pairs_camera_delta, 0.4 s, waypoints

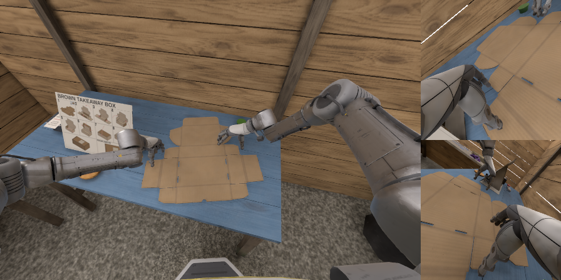R 107 27 902, -13 67 73, -96 -27 6, 104, tips 9 -10 133, 25 112 135, 6 113 135, -11 113 131. L -262 84 871, 2 74 67, -25 66 -71, 57, tips 10 1 134, 16 -99 136, 7 -47 80, -10 -44 72. Base. Camera 764, 0 -64 -77

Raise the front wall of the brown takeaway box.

R: position x=-1 y=+20 z=+23 rotation rx=+0.2 ry=+0.0 rz=+0.1 thumb thumb_x=+0 thumb_y=+0 thumb_z=+0 index index_x=+0 index_y=+0 index_z=+0 middle middle_x=+0 middle_y=+0 middle_z=+0 ring ring_x=+0 ring_y=+0 ring_z=+0 | L: position x=+0 y=+21 z=+23 rotation rx=+0.3 ry=+0.1 rz=+0.1 grip=-22 thumb thumb_x=+3 thumb_y=-16 thumb_z=-9 index index_x=+0 index_y=+16 index_z=-12 middle middle_x=+0 middle_y=+0 middle_z=-1 ring ring_x=+0 ring_y=+0 ring_z=-1 | base forward=+0 left=+0 turn_left=+0.0
